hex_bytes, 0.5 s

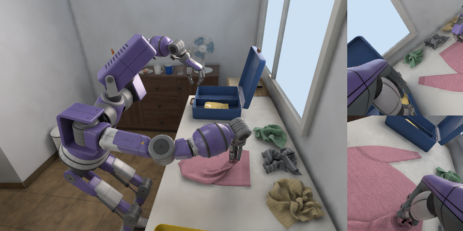R 220 632 696, -4 99 -12, 31 13 94, 0, tips 14 49 123, 22 46 124, 3 53 128, -13 46 122. L 94 407 1094, 0 100 0, -96 0 29, 21, tips 15 -28 124, 21 -64 126, 4 -65 126, -13 -65 122. Base. Camera 690, -4 49 87, 100 7 0

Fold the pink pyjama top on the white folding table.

7E88BC94881A7F27E9FFF800800800800800800800800800800800800800800800800800800C78800800800800800800800800800800800800800800800
